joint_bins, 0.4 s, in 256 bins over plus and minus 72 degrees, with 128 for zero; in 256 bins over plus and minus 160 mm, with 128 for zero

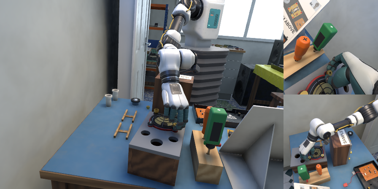R joints 34 38 55 35 -58 -7, 546 -582 137, 0 0 -100, 97 -25 0, 15, tips 17 32 124, 23 62 125, 6 62 125, -10 40 66, -21 39 59. Torso joints 440. Base. Camera 986 -962 456, -82 45 -36, 46 89 7

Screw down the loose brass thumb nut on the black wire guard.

126 118 132 84 123 192 0 132 153 112 126 114 122 127 115 120 128 127 124 129 128 126 128 128 128 128
